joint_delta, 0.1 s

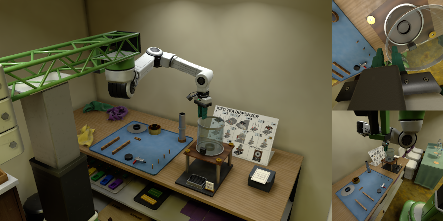R joints -14 100 104 101 -97 -74 -63, 692 -271 343, 0 -1 -100, -38 -93 1, 21. Torso joints 614. Base. Camera -685 -869 1073, 77 47 -42, 51 -86 -2

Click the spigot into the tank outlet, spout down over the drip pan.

R491442448498550438493500 T503
